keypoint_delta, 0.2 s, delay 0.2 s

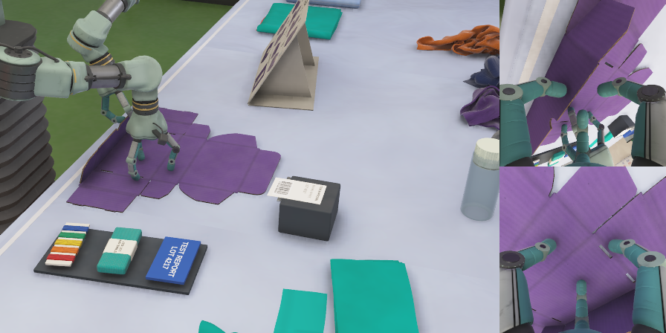R -221 838 1404, 0 100 1, -100 0 -3, 85, tips 0 -51 146, 43 25 146, -45 23 145. L -274 792 1557, 46 88 -10, 62 -24 74, 47, tips 0 31 133, 29 -16 130, -26 -15 133. Base. Camera 1656, 1 51 86, 100 -3 0

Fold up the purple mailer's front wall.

R498521501505500498497500497t500501500i499498501m496498502 L553523487463522502466509512t500500500i489502500m500500500 B500500500
